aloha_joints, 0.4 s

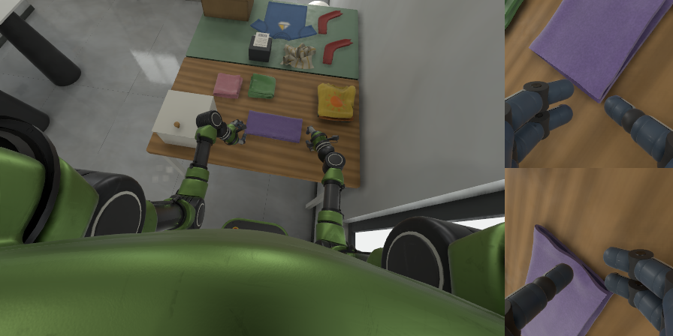R joints 5 -7 90 79 -28 89, 593 -186 50, 61 17 -77, -68 -40 -62, 24, tips 0 -21 146, 12 20 147, -12 20 146. L joints 2 4 89 33 -92 11, 579 131 51, 65 -31 -70, -74 -48 -47, 24, tips 0 21 146, 12 -20 146, -12 -20 147. Torso joints 672. Base. Camera 88 8 871, 35 5 -93, 15 -99 0
[0.030, 0.064, 1.555, 0.573, -1.607, 0.188, 0.19, 0.000, 0.021, 0.146, 0.012, -0.020, 0.146, -0.012, -0.020, 0.147, 0.094, -0.120, 1.574, 1.377, -0.495, 1.552, 0.19, 0.000, -0.021, 0.146, 0.012, 0.020, 0.147, -0.012, 0.020, 0.146, 0.672, 0.000, 0.000, 0.000]

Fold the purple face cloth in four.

[0.034, 0.038, 1.630, 0.589, -1.638, 0.244, 0.32, 0.000, 0.029, 0.146, 0.012, -0.028, 0.146, -0.012, -0.028, 0.147, 0.104, -0.098, 1.584, 1.275, -0.572, 1.619, 0.25, 0.000, -0.025, 0.146, 0.012, 0.024, 0.147, -0.012, 0.024, 0.147, 0.672, 0.000, 0.000, 0.000]
